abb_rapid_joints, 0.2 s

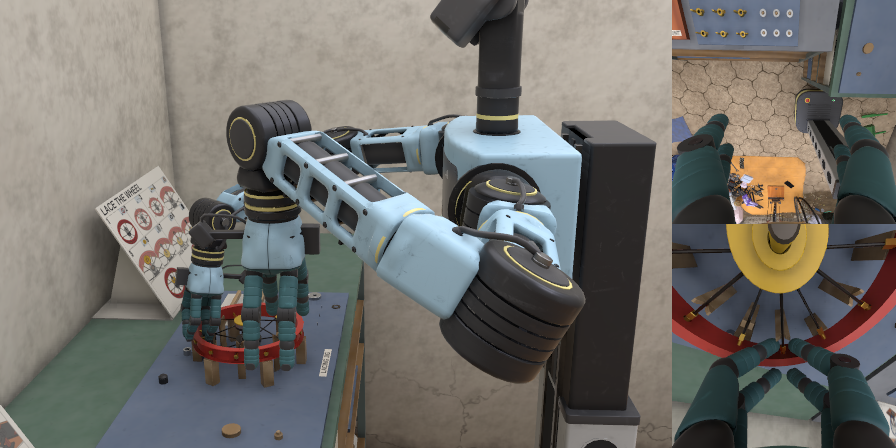R joints 83 33 -100 79 -93 62 109, 571 -132 95, 16 17 -97, -47 88 8, 8, tips 19 -12 130, 19 12 131, -19 11 130, -19 -11 130. L joints 98 88 -71 127 -72 111 -47, 331 340 334, 0 0 -100, 0 -100 0, 112, tips 19 66 131, 19 -66 131, -19 -66 131, -19 66 131. Torso joints 755. Base. Camera 202 1058 683, 8 -95 -30, -100 -8 -2
T_ROB_R: MoveAbsJ [83.2,33.3,-100.3,79.0,-92.9,61.8,108.9], vmax, fine, tool0;
T_ROB_R: g_MoveTo 8.2;
T_ROB_R: Set_thumb [19.0,-12.0,130.2];
T_ROB_R: Set_index [18.6,12.4,130.7];
T_ROB_R: Set_middle [-18.6,10.5,129.7];
T_ROB_R: Set_ring [-18.6,-10.6,129.8];
T_ROB_L: MoveAbsJ [98.2,88.3,-71.0,127.5,-72.4,111.2,-47.5], vmax, fine, tool0;
T_ROB_L: g_MoveTo 111.7;
T_ROB_L: Set_thumb [18.6,66.1,131.0];
T_ROB_L: Set_index [18.6,-66.1,131.0];
T_ROB_L: Set_middle [-18.6,-66.1,131.0];
T_ROB_L: Set_ring [-18.6,66.1,131.0];
Set_torso [755.2];
Set_base [0.0,0.0,0.0];

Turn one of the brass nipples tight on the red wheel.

T_ROB_R: MoveAbsJ [72.7,33.7,-87.6,59.4,-66.1,65.5,89.9], vmax, fine, tool0;
T_ROB_R: g_MoveTo 9.6;
T_ROB_R: Set_thumb [19.0,-12.1,130.2];
T_ROB_R: Set_index [18.6,12.9,130.8];
T_ROB_R: Set_middle [-18.6,12.6,131.0];
T_ROB_R: Set_ring [-18.6,-12.7,131.0];
T_ROB_L: MoveAbsJ [98.2,88.3,-71.0,127.4,-72.5,111.2,-47.6], vmax, fine, tool0;
